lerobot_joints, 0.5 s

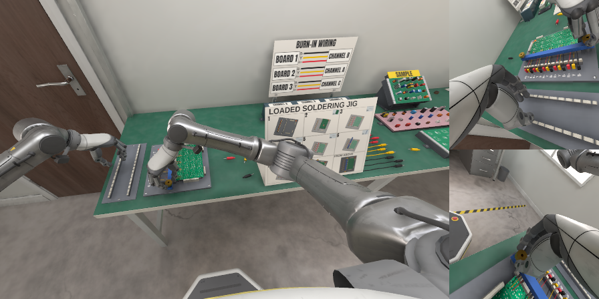R joints 56 14 -55 97 82 -79 -39, 486 145 48, -4 1 -100, -50 86 3, 18, tips 15 30 134, 26 65 135, 7 65 135, -11 46 60. L joints 26 65 -27 112 78 -61 -12, 598 343 70, 0 0 -100, -64 77 0, 31, tips 15 -27 134, 25 -74 135, 7 -74 135, -12 -75 131. Torso joints 711. Base. Camera 133 -9 597, 65 -10 -75, -15 -99 0
{"right_j1.pos": 55.6, "right_j2.pos": 14.0, "right_j3.pos": -54.8, "right_j4.pos": 97.5, "right_j5.pos": 82.5, "right_j6.pos": -78.8, "right_j7.pos": -39.2, "right_grip.pos": 18, "right_thumb_x.pos": 15.3, "right_thumb_y.pos": 30.5, "right_thumb_z.pos": 134.0, "right_index_x.pos": 25.7, "right_index_y.pos": 64.9, "right_index_z.pos": 135.5, "right_middle_x.pos": 6.6, "right_middle_y.pos": 65.4, "right_middle_z.pos": 135.4, "right_ring_x.pos": -10.9, "right_ring_y.pos": 46.3, "right_ring_z.pos": 59.8, "left_j1.pos": 26.1, "left_j2.pos": 65.4, "left_j3.pos": -27.3, "left_j4.pos": 111.8, "left_j5.pos": 78.1, "left_j6.pos": -60.7, "left_j7.pos": -12.5, "left_grip.pos": 30, "left_thumb_x.pos": 14.7, "left_thumb_y.pos": -27.1, "left_thumb_z.pos": 134.2, "left_index_x.pos": 25.0, "left_index_y.pos": -73.9, "left_index_z.pos": 135.3, "left_middle_x.pos": 6.8, "left_middle_y.pos": -74.4, "left_middle_z.pos": 135.1, "left_ring_x.pos": -11.7, "left_ring_y.pos": -74.8, "left_ring_z.pos": 131.0, "t1.pos": 710.7, "forward.pos": 0.0, "left.pos": 0.0, "turn_left.pos": 0.0}

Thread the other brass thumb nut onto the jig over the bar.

{"right_j1.pos": 47.7, "right_j2.pos": 15.3, "right_j3.pos": -55.1, "right_j4.pos": 108.1, "right_j5.pos": 60.0, "right_j6.pos": -74.1, "right_j7.pos": -8.9, "right_grip.pos": 3, "right_thumb_x.pos": 12.3, "right_thumb_y.pos": 42.5, "right_thumb_z.pos": 131.0, "right_index_x.pos": 24.6, "right_index_y.pos": 59.8, "right_index_z.pos": 133.7, "right_middle_x.pos": 6.4, "right_middle_y.pos": 58.8, "right_middle_z.pos": 132.7, "right_ring_x.pos": -10.9, "right_ring_y.pos": 46.3, "right_ring_z.pos": 59.7, "left_j1.pos": 26.1, "left_j2.pos": 65.3, "left_j3.pos": -27.4, "left_j4.pos": 111.7, "left_j5.pos": 78.0, "left_j6.pos": -60.7, "left_j7.pos": -12.5, "left_grip.pos": 30, "left_thumb_x.pos": 14.6, "left_thumb_y.pos": -27.3, "left_thumb_z.pos": 134.2, "left_index_x.pos": 25.1, "left_index_y.pos": -74.3, "left_index_z.pos": 135.3, "left_middle_x.pos": 6.8, "left_middle_y.pos": -74.4, "left_middle_z.pos": 135.1, "left_ring_x.pos": -11.7, "left_ring_y.pos": -74.4, "left_ring_z.pos": 131.0, "t1.pos": 711.8, "forward.pos": 0.0, "left.pos": 0.0, "turn_left.pos": 0.0}
